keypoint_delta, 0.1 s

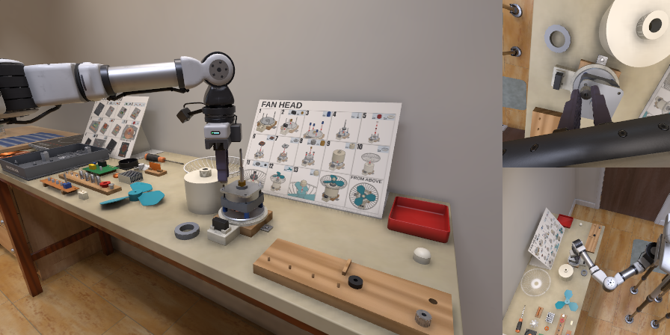R -69 210 584, 0 100 1, 6 -1 100, 16. Base. Camera 1140, -1 32 95, 100 3 0

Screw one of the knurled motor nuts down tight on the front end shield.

R499505500500500515498500483 B500500500
